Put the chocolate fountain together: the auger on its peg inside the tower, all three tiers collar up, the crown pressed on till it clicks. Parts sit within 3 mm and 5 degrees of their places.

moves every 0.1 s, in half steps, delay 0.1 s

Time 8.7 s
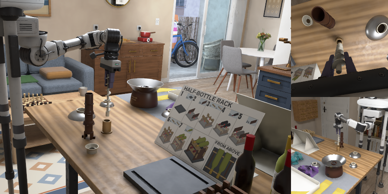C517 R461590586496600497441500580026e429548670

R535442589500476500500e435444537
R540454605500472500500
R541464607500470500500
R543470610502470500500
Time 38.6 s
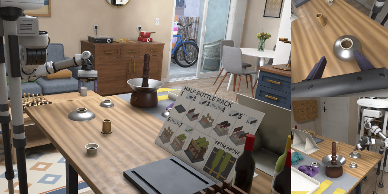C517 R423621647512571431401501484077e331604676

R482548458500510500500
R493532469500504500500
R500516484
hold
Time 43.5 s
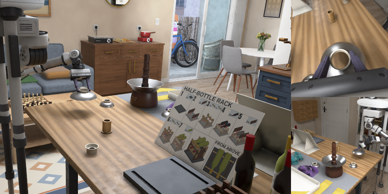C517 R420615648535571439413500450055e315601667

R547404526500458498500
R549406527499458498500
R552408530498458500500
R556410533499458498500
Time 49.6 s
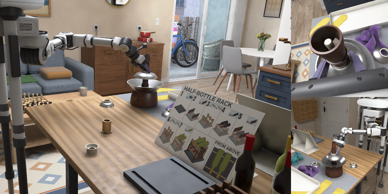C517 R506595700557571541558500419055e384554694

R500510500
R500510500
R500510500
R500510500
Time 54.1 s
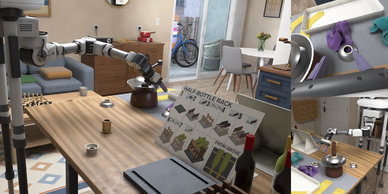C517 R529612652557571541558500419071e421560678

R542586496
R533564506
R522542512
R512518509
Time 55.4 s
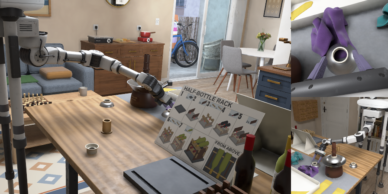C517 R545638655557571541558500419071e432576668

R511514507
hold
R500502500
hold
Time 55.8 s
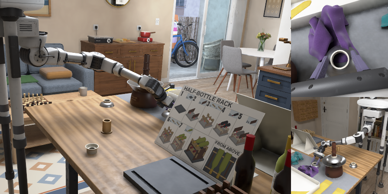C517 R548641657557571542558500419055e433577666

hold
R498486500
R496460499e498470508
R490422498500498500500
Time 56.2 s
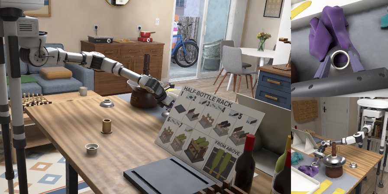C517 R547639657557571542558501419049e433575667

R479398495500494500500
R470388495498490500500
R464386497500486500500
R459388498500484500500
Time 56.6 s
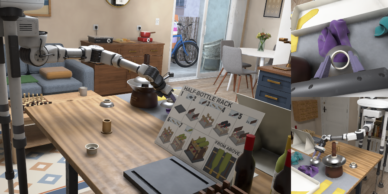C517 R544622656556571543561500421049e431567670

R457388499500484500500
R454388503500484500500
R451388506500484500500
R448390510500484500500
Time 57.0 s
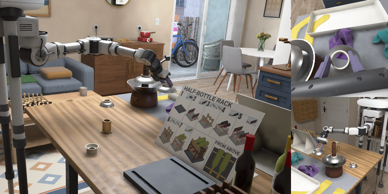C517 R535600656551570549569500428049e427555673

R447392515500484502500
R446394519500484502500
R442396525500484500500
R440398532500484500500
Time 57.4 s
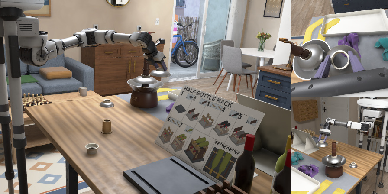C517 R525578658546571554576500435049e422544675

R440402543500484500500
R443408556500484500500
R444418566500484500500
R450432582500484500500
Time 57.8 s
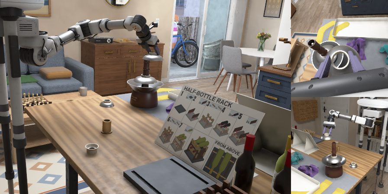C517 R513559666540570559583500444049e413534678

R457448596500484500500
R473474609500484500500
R489500611500484500500
R503532596500488500500
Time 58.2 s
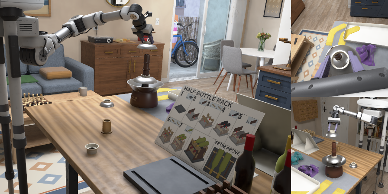C517 R504548685533571562588500453049e404530681

R511552573502492500500
R510554542
R506542516
R501522502
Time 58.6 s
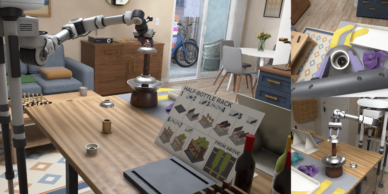C517 R506557700529571565591501459049e403535683

hold
hold
hold
R500514498
R500528500
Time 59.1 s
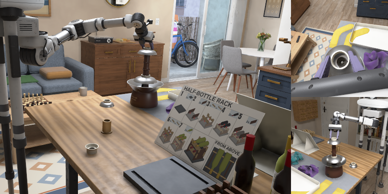C517 R506559701529570565591500459049e403536684

R500548500
R500556500
R500558500
R500552500
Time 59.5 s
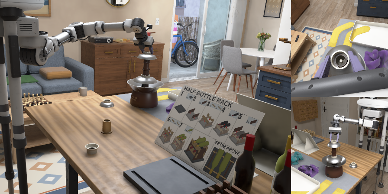C517 R506569700529570565591501459049e402541686

R500538500
R500526500
R500512500
hold
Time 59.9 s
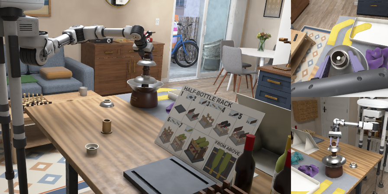C517 R506576701529570565591500459049e402544686

hold
hold
R500502500
R500506500
R500510500
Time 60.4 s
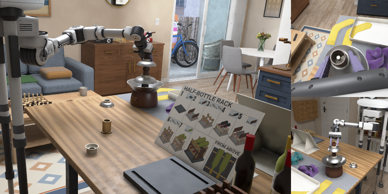C517 R506577701529571565591500459049e402544687

R500510502
R500510502
R500512500
R500512500
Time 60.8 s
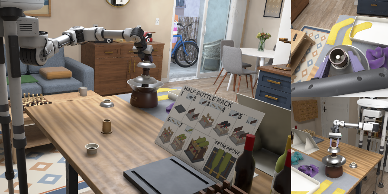C517 R506579701529571565591500459049e402545687

R500512500
R500510500
R500510500
R500510500
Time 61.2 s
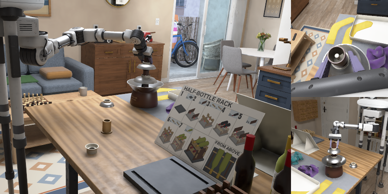C517 R506581701529571565591500459049e402546687

R500510500
R500510500
R500510500
R500512500
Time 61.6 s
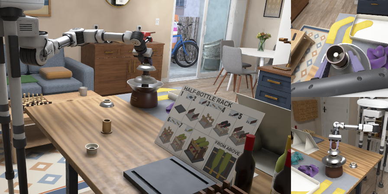C517 R506584701529571565591500459049e402548687

R498512500
R498512500
R500510500
R500510500
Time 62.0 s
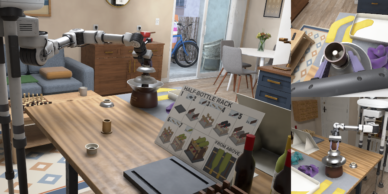C517 R506586701529571565591500459049e402548688

R500510498
R500510500
R500510500
R500510500
